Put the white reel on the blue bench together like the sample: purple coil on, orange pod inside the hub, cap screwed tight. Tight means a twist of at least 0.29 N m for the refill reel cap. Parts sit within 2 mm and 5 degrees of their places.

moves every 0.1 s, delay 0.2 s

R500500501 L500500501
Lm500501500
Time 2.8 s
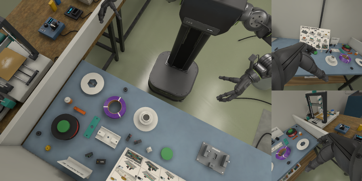C572 R466686409518568429403523497081t513490603i518589604m503590605r489590602l476588586e515637506 L592684318425564516523503597081t513510603i518411604m503411605r489410602l476412586e698686353

Li498500500m500516499r500509501l500502501
L501499501i497500500m500537488r500536496l502520506
R501499501 Li496500500m501547468r502554473l505545497
Li497500500m502535463r502544457l506551473
Lm501515473r502520462l503532461
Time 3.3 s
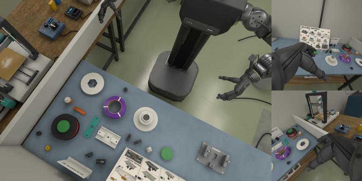C572 R466687409518568429403523497081t513490603i518589604m503590605r489590602l476588586e515637506 L592684318425564516523503597073t513510603i515411604m503439599r489435602l478425591e698686353

Ll502510471
Lm500501495
Lm500500496r500499496l501500495
Rm500499500 Lr500500498l500500498
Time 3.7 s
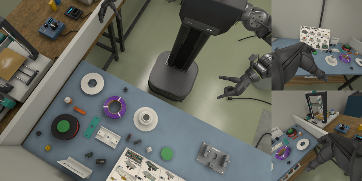C572 R466686409518568429403523497081t513490603i518589604m503590605r489590602l476588586e516637506 L592684318425564516523503597061t513511603i513411604m505463565r491467559l482468554e698686353

Ri498500500m500484499r500491501l500498501 Ll500500498
Ri496500500m500463488r500464495l502480506 Lr500500499l500500499
Ri496500500m501453468r502446473l505455497
Ri497500500m502465463r502457456l506449473
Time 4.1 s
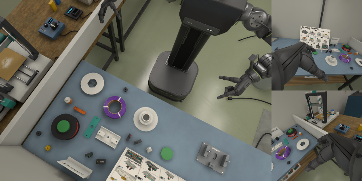C572 R466686409518568429403523497081t513490603i517589604m503579605r489584603l477586587e516637506 L592684318425564516523503597061t513511603i513411604m505463562r492467557l482468551e698686353

Rl503468461
Rm501496489l502490471
Rm500499495
Rm500500496r500501496l501500495
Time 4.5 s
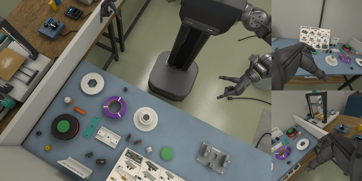C572 R466686409518568429403523497061t513489603i513589604m505536567r491533560l482532555e516637506 L592684318425564516523503597061t513511603i513411604m505463562r492467556l482467551e698686353

R503503493500499500500t500506501i500495501e491506500 L498502499500501500500t500494501i500505501
R508507482500496501500t500511501i500489501e477517499 L496506497499502499500t500489501i500511501
R513512468501494502500t500507502i500493502m500500499r500500499l500500499e460528494 L491512495499503498500t500493502i500507502l500500499
R516515456501491504500t500511502i500489502m500500498r500500498l500500498e448529483 L487516492499505497500t500489502i500511502m501500498r500499498l500500498
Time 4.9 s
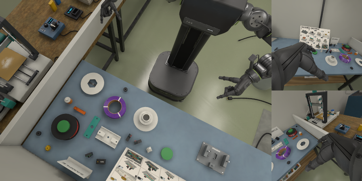C572 R467687407519568429403523496052t513495604i513583605m505536563r491534556l482532551e513639506 L592684318426565516524504597052t513505604i513417605m505463562r492467556l482467551e697687352

R518518448501490504500t500503500i500498500m500500499r500500499l500500499 L484520490499506496500t500497500i500503500m501500500r500499500l500500499
R520519444501489504500t500504500i500495500 L482523488498507496500t500496500i500505500
R523520444501490504500t500508500i500491500m500500498r500500498l500501498 L482525488498507496500t500492500i500509500m500500498r500500498l500499498
R525520445501490504500t500497499i500502499m500500501r500500501l500500501 L481526488498508496500t500503499i500498499m500500501r500500501l500500501
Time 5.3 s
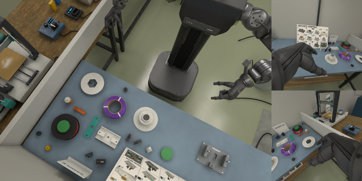C572 R472693393523570432403519487041t513503606i513576606m505537561r491534555l482533549e499646501 L587690315429567520530504595041t513497606i513425606m506463561r492466555l482467549e693692349

R525520446501490505500t500498499i500502499m500500501r500500501l500500501 L481526488498508496500t500502499i500499499r500500501
R526520446501489505500t500505500i500495500m500500499r500500499l501500500 L481526489498508496500t500495500i500505500m500501500r500500499l501500500
R527521447501489504500t500498500i500503500m500500501r500500501l500500501 L481526488498507496500t500502500i500496500m499500500r500500501l501500500
R529522448501488504500t500497499m500500501r500500501 L481526488498507495500t500503499
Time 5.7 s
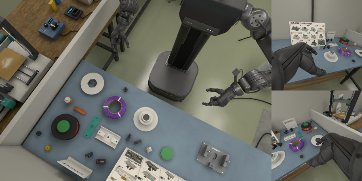C572 R482701371528573438405514473039t513504605i513573606m505537562r492534555l482533550e475663479 L580700310435572526540504591038t513496605i513428606m506463562r492466555l482467550e684700344

R531522450501488505500t500495499r500500501l500500501 L481525488498507495500t500505499m500500501r500500501l500500501
R534523452501487505500 L482525489498508496500
R537523454501487505500e498545438 L482525489498508496500
R539523455501487505500 L482525489497508496500
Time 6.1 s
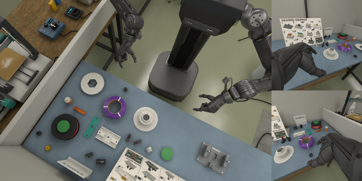C572 R492709354533576444409510460043t513501604i513577606m505536562r492534556l482533550e468683456 L573710306442576530549503587043t513499604i513422606m505464562r492466556l482467550e676704341

R541524457501487505500 L481525488497507496500
R542525459501487505500 L481526488498507496500
R544525462501486505500 L481526488498507496500
R545525464502486506500e517524451 L481525489498507495500
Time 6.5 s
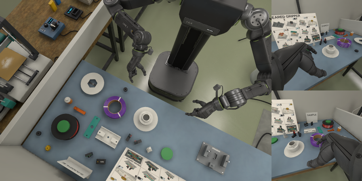C572 R506717338537578450416506446043t513501604i513577606m505537562r492534556l482533550e470696436 L567719301449579533557502582043t513499604i513422606m505464562r492466556l482467550e667708338

R546526466502486506500e519520453 L482524490498507496500
R546526466502486505500e522517454 L484521490498506496500
R541523470501487505500 L487518492498505497500
R534518476501489504500 L490513494498504498500
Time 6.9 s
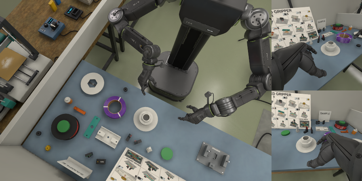C572 R522727326539582459426502433043t513501604i513577606m505537562r492534556l482533550e477704420 L560728297456582536564500577043t513499604i513422606m505464562r492466556l482467550e658710336

R523512485500493503500 L494508497
R512506493 L497503499499501499500
hold
hold
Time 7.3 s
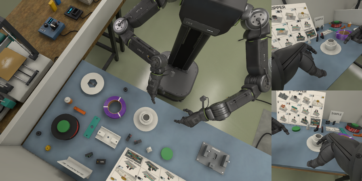C572 R531732319540584463432500426043t513501604i513577606m505537562r492534556l482533550e482707412 L558732295459584537567500574043t513499604i513422606m505464562r492466556l482467550e654710335

hold
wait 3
R500499502 L501499502
hold
hold
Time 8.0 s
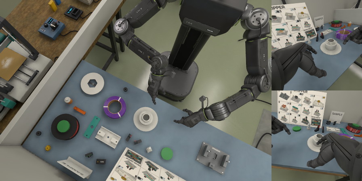C572 R531732319540584463433500426043t513501604i513577606m505537562r492534556l482533550e482708411 L558732295460584537567500574043t513499604i513422606m505464562r492466556l482467550e654710335

hold
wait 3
B503497496
B513490487
R499500501 B523483477
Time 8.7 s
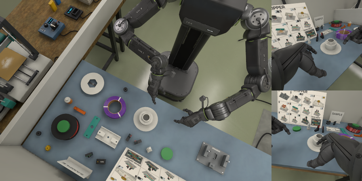C572 R531732319540584463432500426043t513501604i513577606m505537562r492534556l482533550e482708412 L557732295460584537567500574043t513499604i513422606m505464562r492466556l482467550e653710335

B527480473
B522483478
hold
hold
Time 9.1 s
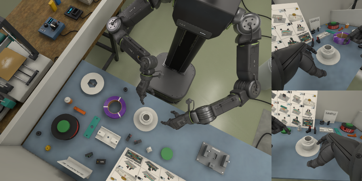C572 R510733318538584461427501431043t513501604i513577606m505537562r492534556l482533550e469708414 L535733292463584540572499569043t513499604i513422606m505464562r492466556l482467550e635710325

B500500500
B501499498
B502498497
B504498496
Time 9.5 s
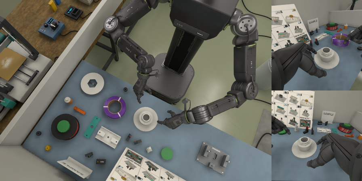C572 R512731319537584460427499432043t513501604i513577606m505537562r492534556l482533550e468708414 L536731293462584539573501569043t513499604i513422606m505464562r492466556l482467550e634710325

B505497496
B505496496
B505496495
B506496494
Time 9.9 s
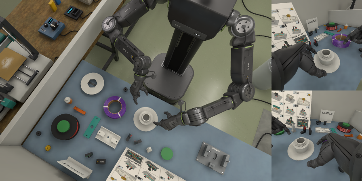C572 R507732318537584460426500432043t513501604i513577606m505537562r492534556l482533550e466708415 L531732292463584540573500568043t513499604i513422606m505464562r492466556l482467550e631710323

B506495493
B507494493
B508494492
B508494492
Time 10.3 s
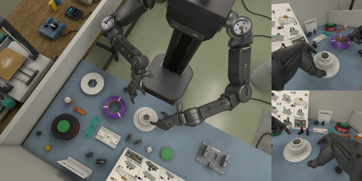C572 R502732319536584459425500434043t513501604i513577606m505537562r492534556l482533550e463708416 L525732292464584541575500566043t513499604i513422606m505464562r492466556l482467550e625710321

B508494492
B508494492
B509494491
B509494491
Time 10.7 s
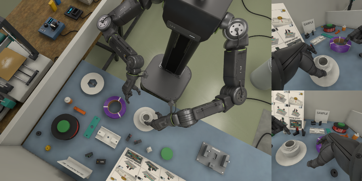C572 R496732319535584458424500436043t513501604i513577606m505537562r492534556l482533550e460708417 L519732292465584541576500565043t513499604i513422606m505464562r492466556l482467550e621710319

B509493491
B508493491
B508493491
B509494492
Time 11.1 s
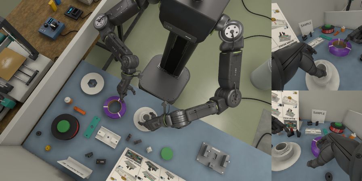C572 R488732319534584457422500438043t513501604i513577606m505537562r492534556l482533550e454708419 L510732291466584543578500563043t513499604i513422606m505464562r492466556l482467550e611710316

B509494492
B508494492
B507494492
B507495493
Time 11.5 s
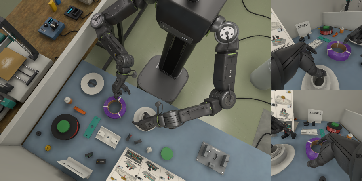C572 R481732320533584457420500440043t513501604i513577606m505537562r492534556l482533550e449708420 L502732291467584543580500561043t513499604i513422606m505464562r492466556l482467550e604710313

B507495493
L501499501 B507495493
B506496494
B505496495
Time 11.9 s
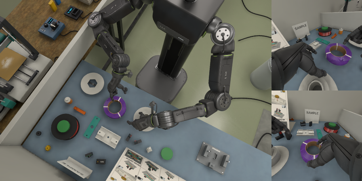C572 R475732321532584456419500442043t513501604i513577606m505537562r492534556l482533550e446708421 L496732292468584544581500559043t513499604i513422606m505464562r492466556l482467550e599710311

B504497496
B504497496
B503498497
B502498498
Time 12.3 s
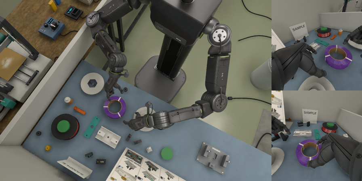C572 R471732322531584455418500443043t513501604i513577606m505537562r492534556l482533550e443708422 L492732292468584544582500558043t513499604i513422606m505464562r492466556l482467550e595710310

B502499498
hold
hold
hold
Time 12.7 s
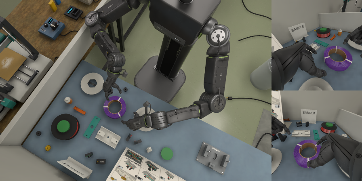C572 R470732322531584455418500443043t513501604i513577606m505537562r492534556l482533550e443708423 L490732292469584545582500557043t513499604i513422606m505464562r492466556l482467550e593710310

hold
hold
hold
hold
hold
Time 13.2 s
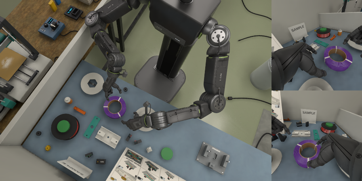C572 R470732322531584455418500443043t513501604i513577606m505537562r492534556l482533550e443708422 L490732292469584545582500557043t513499604i513422606m505464562r492466556l482467550e593710310

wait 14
Re493484497
R501499501e487468495
Re484456493
Re485453493
Re488452491
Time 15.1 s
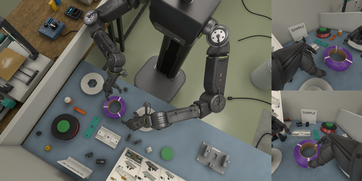C572 R470732322531584455418500443043t513501604i513577606m505537562r492534556l482533550e439699421 L490732292469584545582500557043t513499604i513422606m505464562r492466556l482467550e593710310

Re492453489
R500499501e495450487
Re499452485
Re501461487
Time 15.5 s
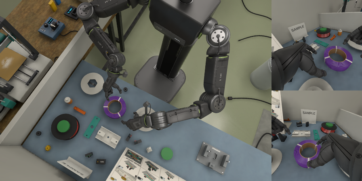C572 R470732322531584455418499443043t513501604i513577606m505537562r492534556l482533550e436683418 L490732292469584545582500557043t513499604i513422606m505464562r492466556l482467550e593710310

hold
hold
R500499501
hold
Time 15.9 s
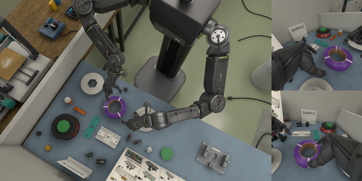C572 R470732321531584455418500443043t513501604i513577606m505537562r492534556l482533550e436673415 L490732292469584545582500557043t513499604i513422606m505464562r492466556l482467550e593710310

hold
R492508504500502500500 L491508504
R484517506499504501500 L481518506500501500500
R478529508499505501500 L471529509499502501500
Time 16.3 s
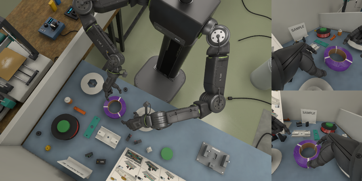C572 R469732322531584455417500444043t513501604i513577606m505537562r492534556l482533550e436674415 L490732292469584545582500557043t513499604i513422606m505464562r492466556l482467550e593710310

R477535507499505501500e499520507 L469534510
R484535505e501519502 L476535510
R493529501499502501500e503516496 L487531508
R501519498 L494521507
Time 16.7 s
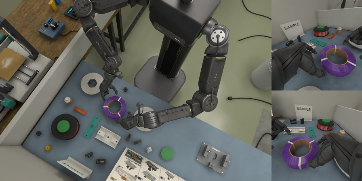C572 R462743323528584453415499448043t513501604i513577606m505537562r492534556l482533550e436680418 L480743295469584545583501556043t513499604i513422606m505464562r492466556l482467550e584715313

R504509495 L497510507
R505501494 L497502507
R505499494 L497499507
hold
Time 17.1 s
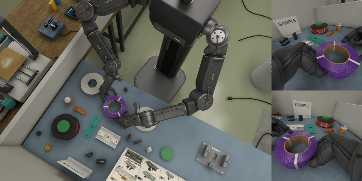C572 R462748322527584452414498449044t512501604i513577606m505537562r492534556l482533550e437683416 L478749297469584545583501556044t513499604i513422606m505464562r492466556l482467550e582717315

L499499504
Ri501499500
R502500499t503501501 Li501502500
Rt504501501 Lt503499501
Ri501498500 Lt504498501
Ri501497500
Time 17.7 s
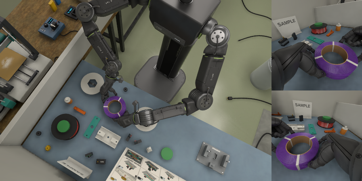C572 R462748321527584452414498449046t510499604i512579605m505537562r492534556l482533550e437683415 L477748298469584544583501556045t510500604i512421605m505464562r492466556l482467550e582717315

R502497499t503509501i501490501m500500499r500500499l500500499 L500497502i501504501
R502486499t503517501i501483501m500500497r500500497l501500498 L500486502t502492501i501510501m500500499r500500499l500500499
R502472499i502483501 L500472502m500500498r500500497l500500498
R504458499t504515500i502486500m500500497l501500498e497476502 L501457503i502508501m500500497
R507450498500499500500t505510500i502490500m500500497r500500498l501500498e498471500 L505451502t507492501l501500498
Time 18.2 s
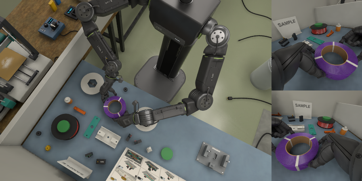C572 R462746321527584452414498449040t508503605i511574606m505537561r492534554l482533549e437683415 L477746298469584544583501556044t508500604i511423605m505464562r492466555l482467550e582717315

R516451494500497500500t505507500i502493500r500500498e501472493 L516452499500498500500m500500498r500500498l500499498
R527459489500495500500t505504500i502496500m500500497r500500498l500500498 L529460495501496500500m500500498
R539473483500493500500t505502500i502498500r500500498l500500498 L541473491501494500500i501508501
R546485480500492500500t505500500i501499500m500501498r500501498e513492468 L550485488501493500500
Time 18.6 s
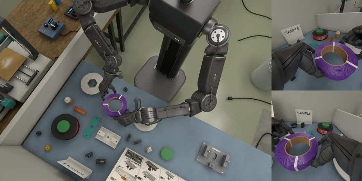C572 R466729320528584453415498447038t508505604i512573606m505537557r492533551l483533546e436672415 L481730297468584543581501558044t508499604i512423605m505463559r492466552l482466547e586710310

R550493479500491500500i501499500m500501500r500501499l500501500e517497463 L554493487501492500500
R551497479499491500500t505499501i501500501m500500502r500501501e519499462 L555497487501491500500
R551498479499491500500t505499501i501500500m500499503l500500502 L555499488500491500500
R550498479499491500500t505499501i501500500m500499503r500500502 L555499488500492500500
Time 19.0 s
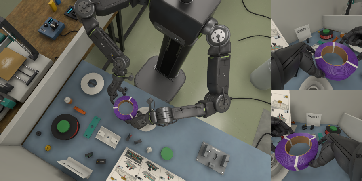C572 R482726313532584456421498439040t508503604i511575605m505537556r492534550l482534545e441670404 L499726292464584540575501566043t508499604i511424606m505464558r492466551l482466546e603709310

R550500479499491500500t505502500i502497500r500500502e523505465 L555502488500492500500
R548504480499491500500t505504501i502495501r500500501e524506467 L552505489501492500500
R537513485499493500500t505503501i501496501m500500499r500500499l500500499e520510474 L539514492501494500500e529493508
R524520491t505502501i501498501 L524520496501496500500t507493501i501506500e522497508
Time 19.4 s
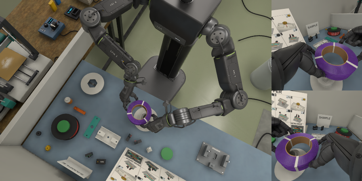C572 R496726307535584459427498432042t508502604i512576605m505536559r492534552l482533547e446671395 L516726287460584536569502572042t509499605i511424606m505464558r492466551l482466546e617706312

R512517496t505504500i501496500 L510517500e510499504
R505509499500499499500t505508500i502491500 L503509502
Rt505515501i502485500m500501498r500501499l500501499
Rt505513501i502486500m500500498r500501498 Lr500499500
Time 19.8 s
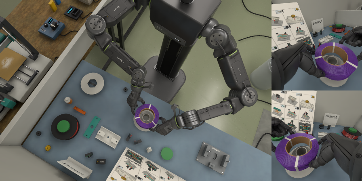C572 R504733303537584461430498429041t507503604i511576605m505536558r492534551l482533546e452675388 L524733285458584535566501575042t509499605i511424605m505464558r492466551l482466546e628703316

Rt505508501i502491501m500500497l501501498 Lr500499499
Rt505505500i501494500r499500498l500501498 L499499503m500500499l501500499
R502499501t505502500i501496500m500501499r499501499 Lt507493501
Rt505501500i501497500l500500501 Lm500499498r500500499
